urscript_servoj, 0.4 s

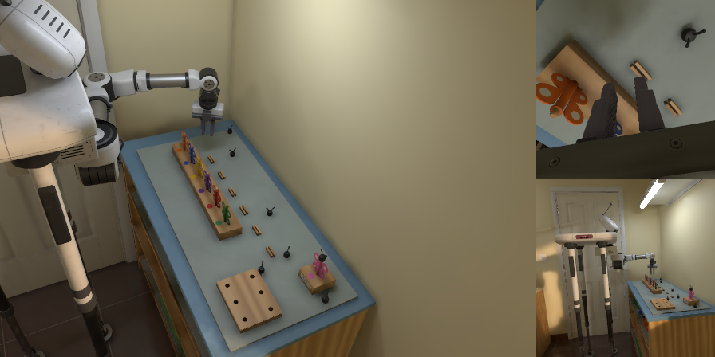R joints -82 94 87 100 85 93 100, 674 270 125, -1 0 -100, 88 -48 -1, 20. Torso joints 620. Base. Camera 155 -1020 1117, 40 64 -66, 88 -46 9
servoj([-1.4348, 1.6489, 1.5163, 1.7528, 1.4789, 1.6194, 1.7457])
rq_move(208)
set_torso([0.620])
set_base([0.000, 0.000, 0.0000])

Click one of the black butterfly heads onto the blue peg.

servoj([-1.3497, 1.6308, 1.5316, 1.6796, 1.5042, 1.6070, 2.0632])
